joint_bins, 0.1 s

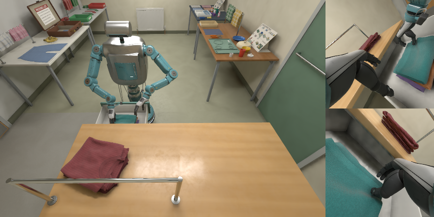R joints 48 21 -71 83 3 -60 70, 555 -89 711, 11 0 -99, 99 3 11, 37, tips 15 21 124, 21 73 125, 4 74 125. L joints 37 47 -51 111 33 -42 23, 510 154 817, 21 -14 -97, -80 54 -26, 88, tips 15 5 124, 21 -99 126, 4 -98 126. Torso joints 278. Base. Camera 1414 387 1793, -70 -2 -72, -2 100 -1

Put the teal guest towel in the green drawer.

128 127 128 127 128 128 128 100 128 128 128 128 128 128 128 128 128 128 128 128 128 128 128 128 233 128 128 128 128 128 128 128 128 128 128 128 128 128
